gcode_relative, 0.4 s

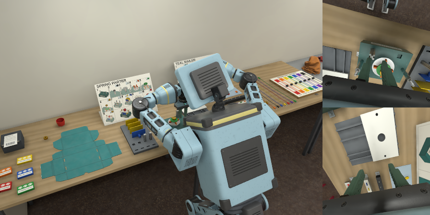R 614 -225 980, -1 0 -100, 100 -2 -1, 60. L 430 49 953, -1 0 -100, 0 100 0, 25. Base. Camera -766 738 2002, 74 -33 -58, -42 -91 -1

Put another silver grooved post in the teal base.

T2 G91 G1 X6.4 Y80.4 Z-6.9
